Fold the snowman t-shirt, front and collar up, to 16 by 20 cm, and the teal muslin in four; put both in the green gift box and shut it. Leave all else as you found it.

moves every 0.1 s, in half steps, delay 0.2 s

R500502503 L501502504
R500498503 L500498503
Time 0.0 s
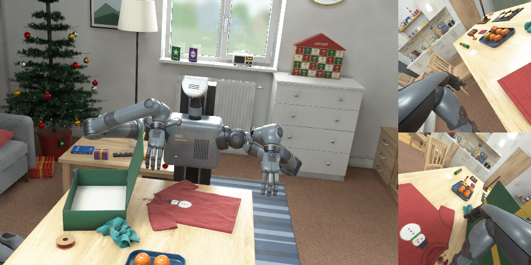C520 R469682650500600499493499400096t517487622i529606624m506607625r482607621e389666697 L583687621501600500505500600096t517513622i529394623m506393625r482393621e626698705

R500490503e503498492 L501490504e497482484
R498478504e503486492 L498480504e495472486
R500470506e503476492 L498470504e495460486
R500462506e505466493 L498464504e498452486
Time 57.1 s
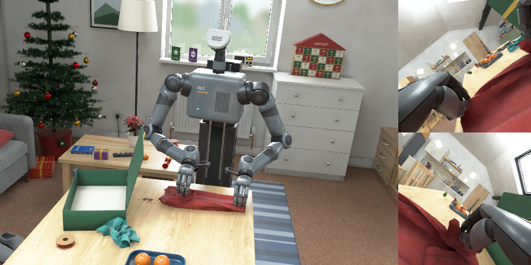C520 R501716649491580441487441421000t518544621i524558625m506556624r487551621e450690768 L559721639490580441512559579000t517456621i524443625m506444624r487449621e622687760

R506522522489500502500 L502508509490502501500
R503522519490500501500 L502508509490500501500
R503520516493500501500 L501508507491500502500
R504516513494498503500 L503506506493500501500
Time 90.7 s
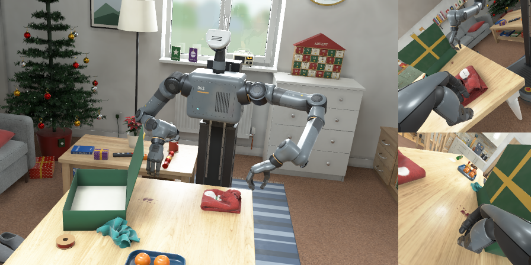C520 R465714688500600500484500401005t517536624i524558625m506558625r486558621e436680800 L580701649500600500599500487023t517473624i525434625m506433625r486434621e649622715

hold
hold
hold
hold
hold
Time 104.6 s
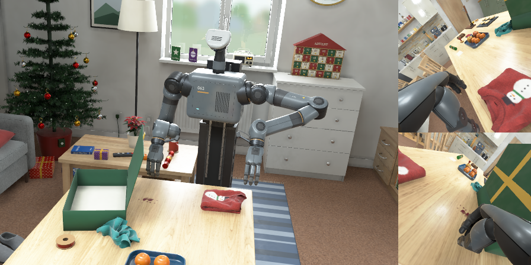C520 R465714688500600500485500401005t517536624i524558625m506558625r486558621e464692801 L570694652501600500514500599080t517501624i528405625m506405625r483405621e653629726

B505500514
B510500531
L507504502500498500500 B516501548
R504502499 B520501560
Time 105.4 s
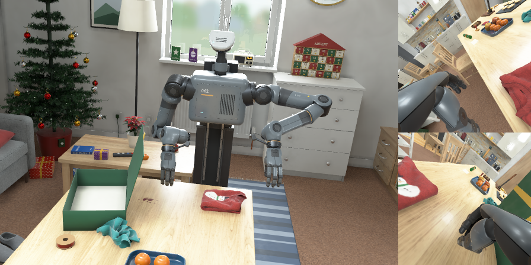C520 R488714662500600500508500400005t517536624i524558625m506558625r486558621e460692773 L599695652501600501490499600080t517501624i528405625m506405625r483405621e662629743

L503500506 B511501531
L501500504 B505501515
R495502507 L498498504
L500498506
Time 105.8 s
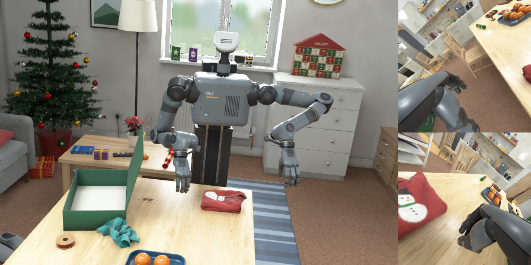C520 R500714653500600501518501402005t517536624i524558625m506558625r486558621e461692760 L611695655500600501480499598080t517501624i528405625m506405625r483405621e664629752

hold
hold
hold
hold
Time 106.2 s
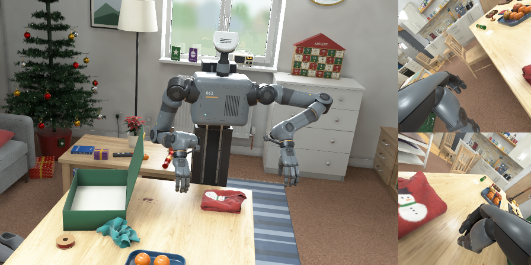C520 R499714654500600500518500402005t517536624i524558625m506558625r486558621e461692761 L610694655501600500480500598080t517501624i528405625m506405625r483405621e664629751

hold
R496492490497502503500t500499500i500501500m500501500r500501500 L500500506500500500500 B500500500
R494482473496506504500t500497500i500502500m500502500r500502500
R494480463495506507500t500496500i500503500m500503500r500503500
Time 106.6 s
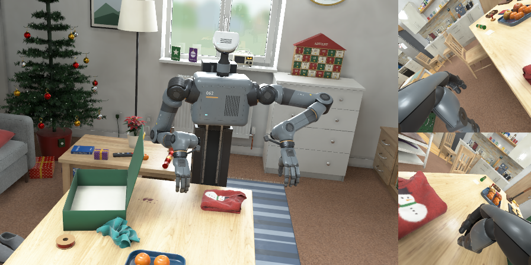C520 R498714652499600500517500401006t517536624i524558625m506558625r486558621e461692759 L610694655501600501480499598080t517501624i528405625m506405625r483405621e664629751

R492480461494506508500t500498500i500502500m500502500r500502500
R490478458494508508500t500496500i500504500m500504500r500504500
R488478457492508509500t500498500i500502500m500502500r500502500
R487480453492508509500t500495500i500505500m500505500r500505500
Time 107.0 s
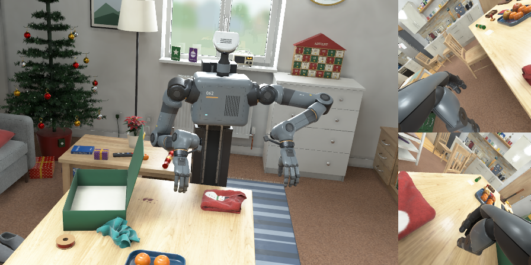C520 R496708642493600495511496401014t517532624i525562625m506562625r486562621e462694750 L610694655501600501481499598080t517501624i528405625m506405625r483405621e664630751

R486482448494508511500t500498500i500501500m500502500r500501500
R485482444494508511500t500495500i500505500m500505500r500505500
R483484442494510511500t500498500i500501500m500501500r500501500
R482490441495510510500t500495500i500505500m500505500r500505500
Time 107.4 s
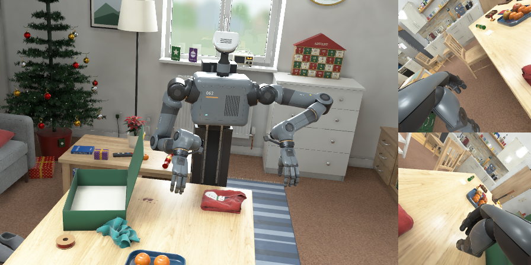C520 R493704631485599492506493400020t517529624i525565625m506565625r486565621e463694738 L610694655501600501481499598080t517501624i528405625m506405625r483405621e664630751

R482494438495508510500t500498500i500502500m500501500r500501500
R480498435497508511500t500496500i500504500m500504500r500504500
R478502434499510511500t500499500i500501500m500501500r500502500
R477506432499510511500t500496500i500504500m500504500r500504500
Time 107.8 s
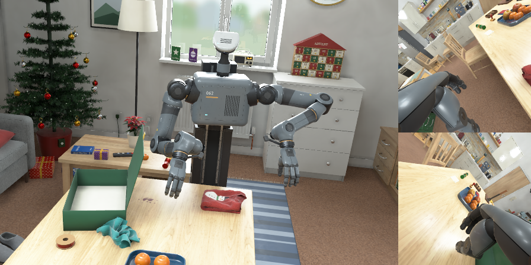C520 R489702616477597491499490400028t517525624i526569625m506569625r485569621e465692725 L610694655501600501481499598080t517501624i528405625m506405625r483405621e664630751

R477510429498508513500t500498500i500501500m500502500r500501500
R476512431498508513500t500496500i500503500m500504500r500503500
R474512432498508513500t500498500m500501500r500501500
R472514439498508510500t500497500i500503500m500502500r500503500
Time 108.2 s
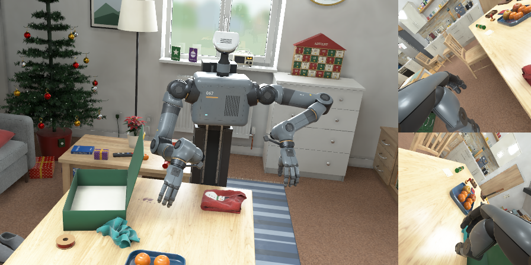C520 R482704598467594493492490401035t516521624i526572625m506573625r485573621e467687711 L610694655501600501480499598080t517501624i528405625m506405625r483405621e664630751

R472516442498506510500
R470516449498504507500m500502500
R470516457498502504500
R469518466500502503500
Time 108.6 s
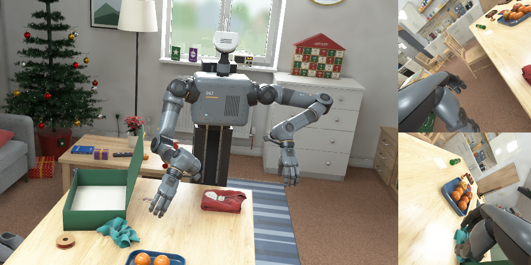C520 R477706587461592495488489401039t516519624i526574625m506574625r485575621e469681701 L610694655501600501480499598080t517501624i528405625m506405625r483405621e664630751

R469518471
R469520477
R466524482
R467524487
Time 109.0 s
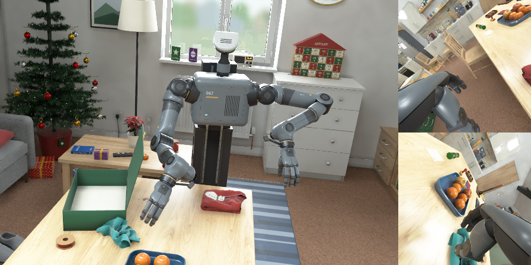C520 R470710579460591496487490401040t516519624i526575625m506575625r485575621e468678696 L610694655501600501481499598080t517501624i528405625m506405625r483405621e664630751

R471522491
R485512498
R496504504
hold
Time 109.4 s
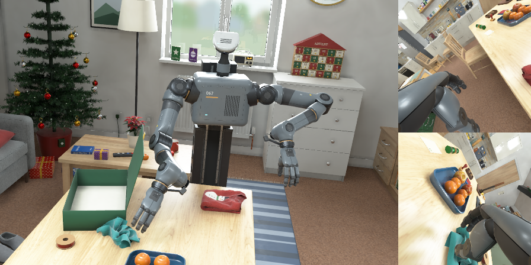C520 R464714576460591495487489401040t516519624i526575625m506575625r485575621e467676695 L610694655501600501481499598080t517501624i528405625m506405625r483405621e664630751

R501500504
R500500503t500499500i500501500r500501500
R496506501502500496500
R489512499505502493500m500501500
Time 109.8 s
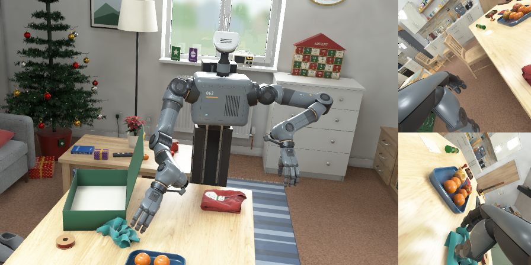C520 R463715576460592495487489401040t516519624i526575625m506575625r485575621e467676695 L610694655501600501481499598080t517501624i528405625m506405625r483405621e664629751

R487514498508504491500
R486518499508504491500
R489522499507502493500
R489526502504500496500
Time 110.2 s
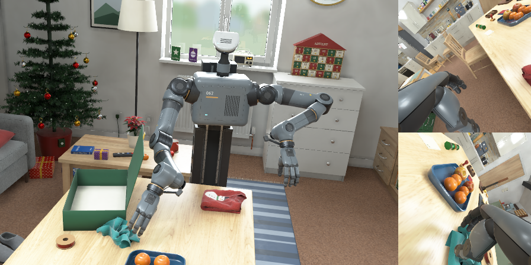C520 R461718574466594500485495401041t516518624i526575625m506576625r485576621e468674692 L610694655501600501481499598080t517501624i528405625m506405625r483405621e664630751

R493526504500500497500
R495526507
R500522506
R501520507
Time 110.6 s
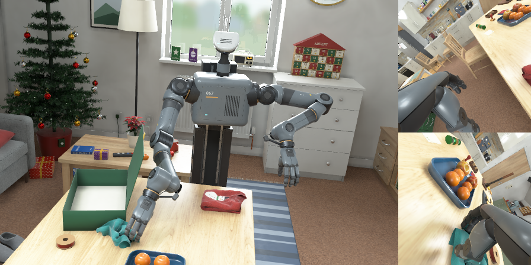C520 R459723574468595502484497401041t516518624i526575625m506576625r485576621e469673690 L610694655501600501481499598080t517501624i528405625m506405625r483405621e664630751

R501512507
hold
hold
R502500509
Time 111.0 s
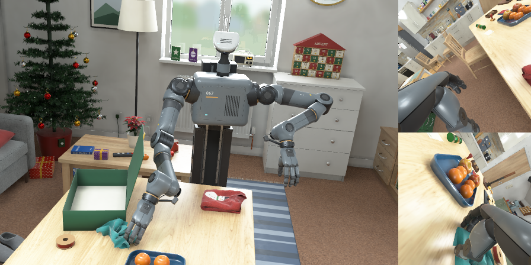C520 R459726574467595502484497401041t516518624i526575625m506576625r485576621e469672690 L610694655501600501481499598080t517501624i528405625m506405625r483405621e664630751

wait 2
R501502507
R500504508
R500504508
R500504508
R501506507
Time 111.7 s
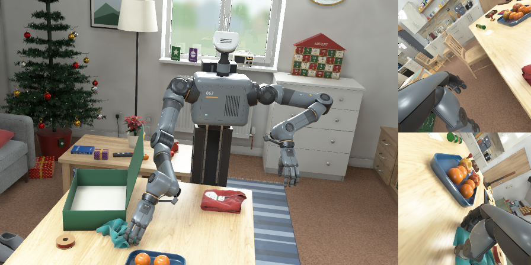C520 R458727574467595502484497401041t516518624i526575625m506576625r485576621e469673690 L610694655500600501481499598080t517501624i528405625m506405625r483405621e664630751

hold
Ri500501500
hold
R501506510i500502500
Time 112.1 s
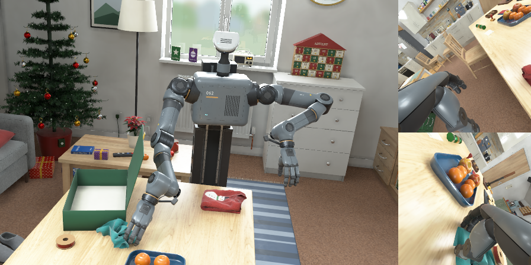C520 R458727574467595502484496401041t516518624i526575624m506576625r485576621e469672690 L610694655500600501481499598080t517501624i528405625m506405625r483405621e664630751

Rt500501500i500500501m500498500r500499500
hold
Rt501502500i500499500m500499500r500495500
Rt501507499i500497499m500498499r501494500
Rt501512498i500494499m500497499
Rt501518496i499490498m500495499
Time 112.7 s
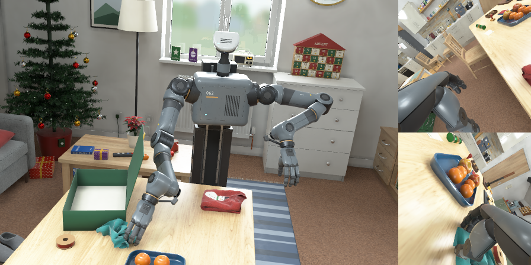C520 R458727574467595501484496401039t517519624i526575625m506574625r485573621e469673690 L610694655500600501480499598080t517501624i528405625m506405625r483405621e664630751

R501506510t501518495i499488498m500494499r500498500
Rt501511497m500495499r500497500
Rt500504499m500496499r500496500
Rt500498501i500499500m500498500r500496500
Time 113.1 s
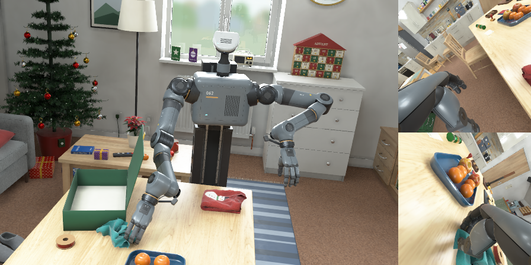C520 R458727574467595502484496401009t518540619i525564623m506568623r486568621e469673690 L610694655500600501481499598080t517501624i528405625m506405625r483405621e664630751

R501506510t499495503i500501501m500499501r500496500
Rt499493503i500502501
Rt499494502r500498500
Rt500496501i500502501r500498500
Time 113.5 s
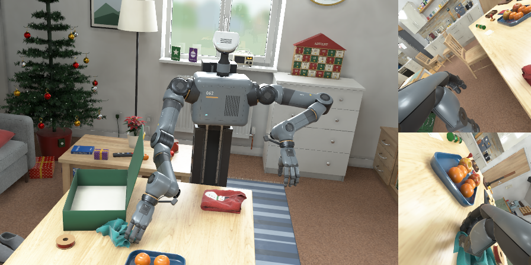C520 R458727574467595502484496401012t517536622i525563623m506566624r486564621e469673690 L610694655500600501481499598080t517501624i528405625m506405625r483405621e664629751

hold
Rt500496501i500503501r500501500
Rt500495501r500504500
Ri500503502
R501506507t500499500i500504501m500501500r500499500
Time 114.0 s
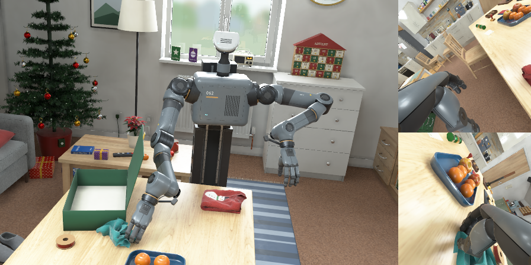C520 R458727574467595502484496401017t517531623i525563623m506566624r486563621e469673690 L610694655500600501480499598080t517501624i528405625m506405625r483405621e664630751

Rt500505499i500502501m500499500r500497500
Rt501512497i500499499m500498499
R502504509t501517495i500495499m500496499
R502504509t501514496i500494499m500496499
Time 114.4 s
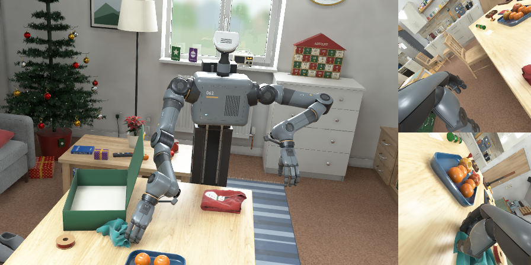C520 R458727574467595502484496401015t517533622i525563623m506565624r486563621e469672690 L610694655500600501480499598080t517501624i528405625m506405625r483405621e664630751

Rt501506499i500496500m500498500r500499500
Rt501506499i500495499m500497500r500498500
R501504510t501504499m500497500r500497500
R501506510t500502500i500496499r500497500
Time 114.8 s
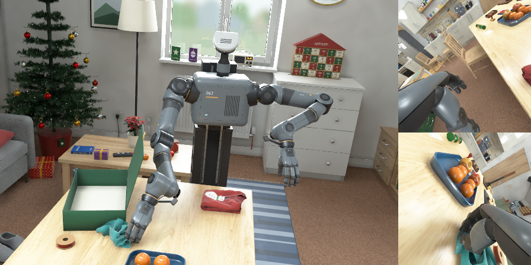C520 R458727574467595502484496401000t518544619i525559623m506562623r486562621e469673690 L610694655500600501481499598080t517501624i528405625m506405625r483405621e664630751

Rt500499501i500498500r500497500
Rt499497501i500499500m500499500
Rt499496501r500498500
Rt500496501
Ri500500501
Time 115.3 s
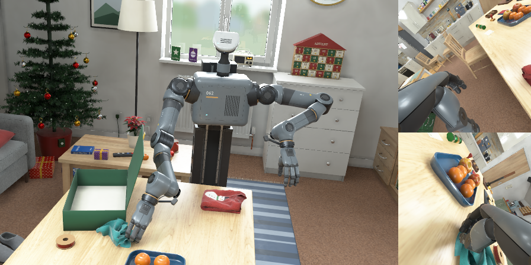C520 R458727574467595502484496401001t517542621i525559623m506560624r486558621e469673690 L610694655500600501481499598080t517501624i528405625m506405625r483405621e664629751

Rt501503500i500498500m500499500
R501508510t501510496i500494498m500497499
Rt502519492i499489496m500494498
Rr500499500
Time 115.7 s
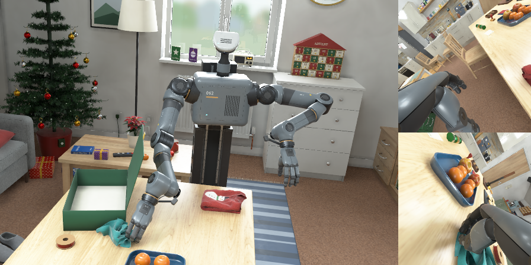C520 R458727574467595502484496401000t518543621i525558623m506559623r487557621e469673690 L610694655500600501481499598080t517501624i528405625m506405625r483405621e664630751

R501506510t502518492i499488496m500494498
Rt502518491i499487495
Rt502518491m500493497r500499500
Rt503518491i499486495m500492497r500498500
hold
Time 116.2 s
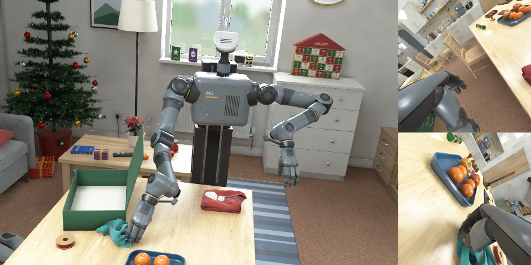C520 R458727573467595502484496401000t518547620i524557624m506558624r487555621e469672690 L610694655500600501480499598080t517501624i528405625m506405625r483405621e664630751

hold
Rt503519490i499486494m500492497
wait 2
R504496510i499486494r500499500
R507484510
R509470508t502517492i499487495m500493497
R512462508t501510496i499491497m500495498
R517458507t500504499i500495498m500497499
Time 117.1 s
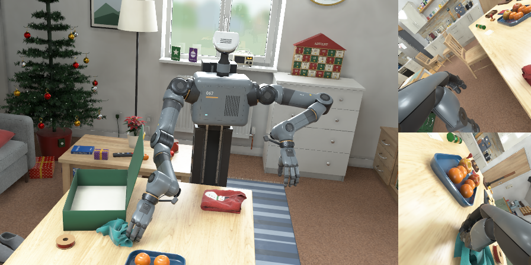C520 R459725574468595502484497401000t518547620i524557624m506557624r487553621e469673691 L610694654501600501481499598080t517501624i528405625m506405625r483405621e664630751

R518458508t500505499i500494498
R521458508
R522456510499498499500
R523454511496496498500t501506498i499492498r500499500
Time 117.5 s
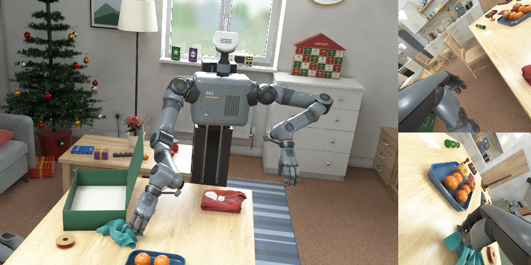C520 R462716575468595502484497401000t518546621i524558624m506557624r487553621e469673691 L610694655501600501481499598080t517501624i528405625m506405625r483405621e664629751

R526456514496496498500m500496498
R527458516497494497500
R527458516495494497500t501507497i499492497m500495498
R527462516493494495500r500499500
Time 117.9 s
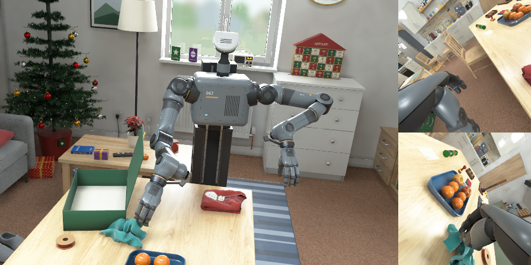C520 R468706576469595499487494401000t518546621i524557625m506557624r487553621e468675693 L610694655501600501481499598080t517501624i528405625m506405625r483405621e664629751

R526464517493492495500
R526468517495492497500
R525472516495492497500
R522476515493494495500
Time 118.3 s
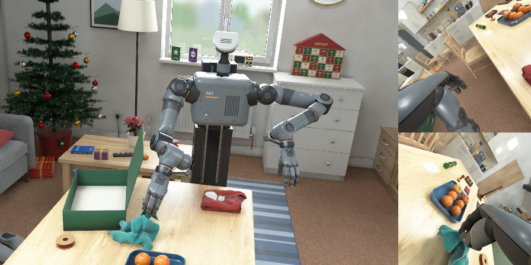C520 R474696579472596492493489401000t517546621i524557625m506557624r487552621e468677695 L610694655500600501481499598080t517501624i528405625m506405625r483405621e664630751

R518480514495494497500
R511488509
hold
hold
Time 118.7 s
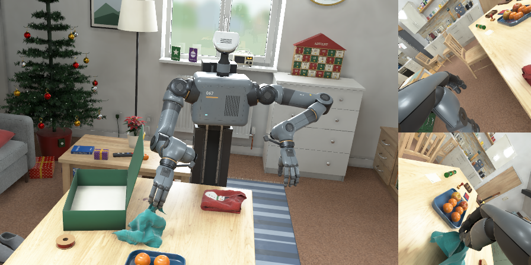C520 R478692581474596487497486401000t517546621i524557625m506557624r487552621e468679697 L610694655500600501481499598080t517501624i528405625m506405625r483405621e664630751

hold
hold
hold
hold
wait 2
